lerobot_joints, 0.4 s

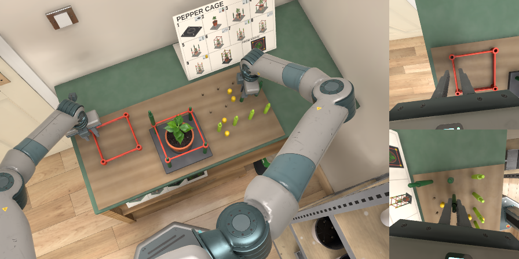R joints 65 72 -100 81 -94 55 -54, 498 -619 95, 1 0 -100, -91 42 -1, 14. L joints 74 0 -114 52 91 -61 47, 675 -22 72, 0 0 -100, -16 -99 0, 30. Torso joints 911. Base. Camera 114 -140 1428, 26 -16 -95, -54 -84 0
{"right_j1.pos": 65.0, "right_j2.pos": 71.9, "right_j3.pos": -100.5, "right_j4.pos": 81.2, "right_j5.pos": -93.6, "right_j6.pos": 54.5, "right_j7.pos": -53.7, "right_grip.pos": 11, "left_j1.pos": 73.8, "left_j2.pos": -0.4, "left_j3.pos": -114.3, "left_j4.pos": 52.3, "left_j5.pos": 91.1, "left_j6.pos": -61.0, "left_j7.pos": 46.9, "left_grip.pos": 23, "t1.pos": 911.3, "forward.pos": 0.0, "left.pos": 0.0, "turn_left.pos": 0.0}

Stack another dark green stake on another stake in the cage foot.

{"right_j1.pos": 67.2, "right_j2.pos": 73.9, "right_j3.pos": -99.5, "right_j4.pos": 84.4, "right_j5.pos": -94.3, "right_j6.pos": 57.5, "right_j7.pos": -52.7, "right_grip.pos": 0, "left_j1.pos": 73.9, "left_j2.pos": -0.4, "left_j3.pos": -114.3, "left_j4.pos": 52.5, "left_j5.pos": 91.0, "left_j6.pos": -61.0, "left_j7.pos": 47.0, "left_grip.pos": 23, "t1.pos": 911.4, "forward.pos": -0.1, "left.pos": 0.0, "turn_left.pos": 0.0}
